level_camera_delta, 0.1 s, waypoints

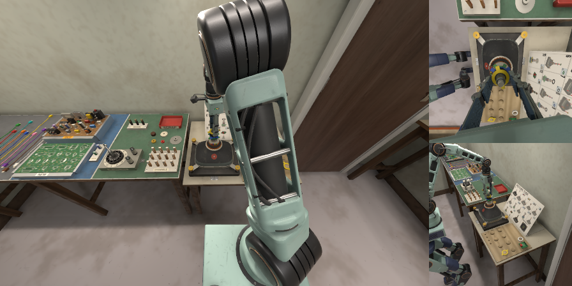R -3 491 523, 0 100 0, -27 0 96, 45. Base. Camera 753, 0 75 66, 100 0 0

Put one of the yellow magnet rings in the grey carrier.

R500510500499500500497 B499500500
